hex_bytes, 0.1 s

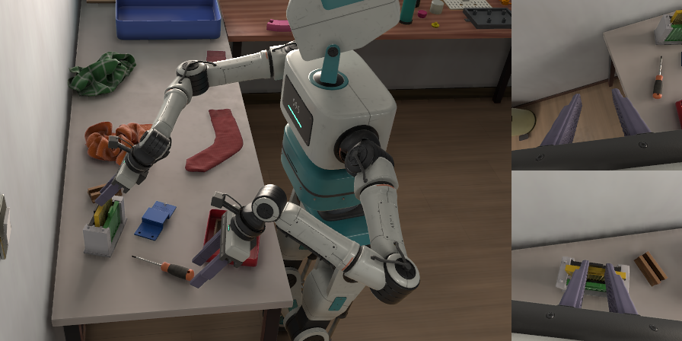R -329 1246 1349, -57 81 9, 15 0 99, 29. L -47 1126 991, -55 84 0, 0 0 100, 54. Base. Camera 1403, 5 64 77, 100 -7 0

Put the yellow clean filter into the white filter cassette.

7B9804861800800800D98800800800800800800948800800800
